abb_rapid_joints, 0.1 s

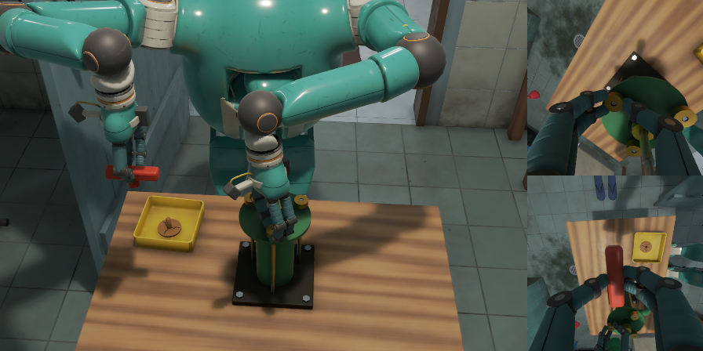R joints 130 77 -77 98 -69 101 57, 504 -238 302, 0 1 -100, -99 10 0, 15, tips 0 -16 143, 12 17 145, -12 17 145. L joints 131 38 -86 83 -82 88 -78, 554 6 201, 13 9 -99, -85 -50 -15, 16, tips 0 17 144, 12 -17 146, -12 -15 146. Torso joints 371. Base. Camera 1347 -27 1049, -74 1 -67, 3 100 -1
T_ROB_R: MoveAbsJ [129.8,77.4,-76.7,97.9,-68.8,101.2,57.5], vmax, fine, tool0;
T_ROB_R: g_MoveTo 15.3;
T_ROB_R: Set_thumb [0.0,-15.8,143.4];
T_ROB_R: Set_index [11.5,16.6,145.1];
T_ROB_R: Set_middle [-11.5,16.6,145.4];
T_ROB_L: MoveAbsJ [130.8,38.5,-86.2,82.7,-81.6,88.2,-78.3], vmax, fine, tool0;
T_ROB_L: g_MoveTo 15.8;
T_ROB_L: Set_thumb [0.0,16.8,144.2];
T_ROB_L: Set_index [11.5,-17.3,146.1];
T_ROB_L: Set_middle [-11.5,-14.9,145.8];
Set_torso [370.6];
Set_base [0.0,0.0,0.0];

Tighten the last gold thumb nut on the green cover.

T_ROB_R: MoveAbsJ [129.7,77.3,-76.7,97.8,-68.8,101.2,57.4], vmax, fine, tool0;
T_ROB_R: g_MoveTo 0.6;
T_ROB_R: Set_thumb [0.0,18.8,123.0];
T_ROB_R: Set_index [11.5,-15.9,126.5];
T_ROB_R: Set_middle [-11.5,-16.9,126.4];
T_ROB_L: MoveAbsJ [130.7,38.4,-86.1,82.5,-81.6,88.0,-78.2], vmax, fine, tool0;
T_ROB_L: g_MoveTo 1.1;
T_ROB_L: Set_thumb [0.0,6.8,140.7];
T_ROB_L: Set_index [11.5,-7.8,143.1];
T_ROB_L: Set_middle [-11.5,-7.4,143.3];
Set_base [0.1,0.0,0.0];
